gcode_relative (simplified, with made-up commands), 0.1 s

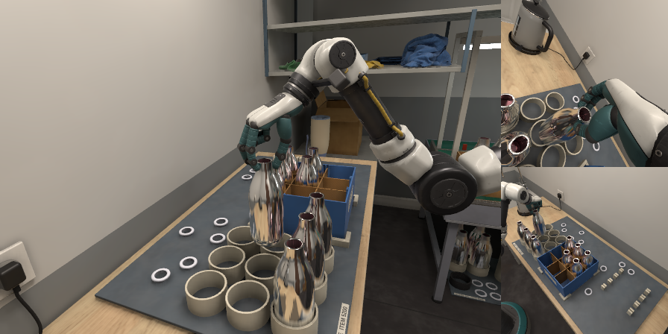R 643 -229 1202, 11 4 -99, 94 33 12, 27, tips 15 25 124, 24 66 125, 6 67 125, -10 42 57, -22 42 51. Base. Camera 607 330 1409, 11 -93 -36, -99 -9 -5

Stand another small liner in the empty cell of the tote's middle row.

G91 G1 X-6.9 Y-19.7 Z5.5 A0.2 B-0.2 C-0.2 S11.6
